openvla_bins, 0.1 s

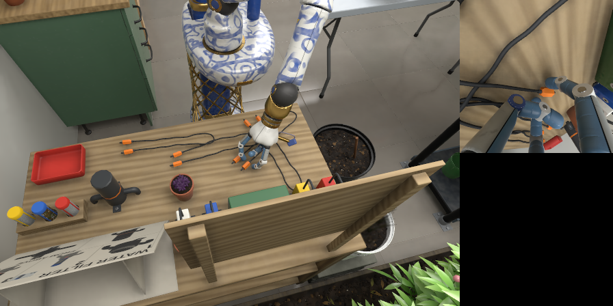R 72 23 932, -32 75 58, -60 31 -73, 36, tips 0 28 103, 21 12 146, -22 12 146. Base. Camera 818, 0 -52 -85

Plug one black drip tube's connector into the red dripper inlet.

128 128 128 128 128 128 49 128 128 128 122 125 129 134 124 128 128 128 128
